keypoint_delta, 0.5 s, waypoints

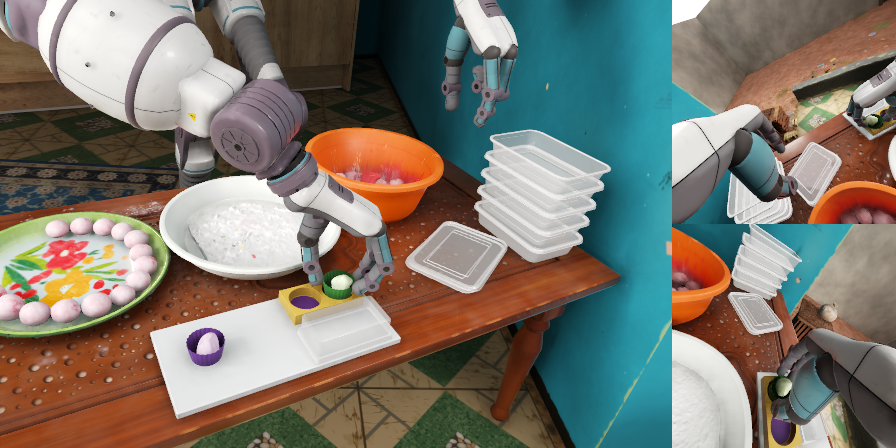R 47 451 581, 0 100 0, 100 0 -3, 40, tips 21 26 154, 34 87 155, 9 87 155. L 228 257 778, -1 100 1, -49 -1 87, 28, tips 21 -25 153, 22 -91 155, 9 -54 93. Camera 504, 5 53 85, 100 -9 0

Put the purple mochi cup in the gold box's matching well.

R499483501495501498509500498t500497500i500505500m500504500 L500500500501500496497500503t500500500i500501500m500500500
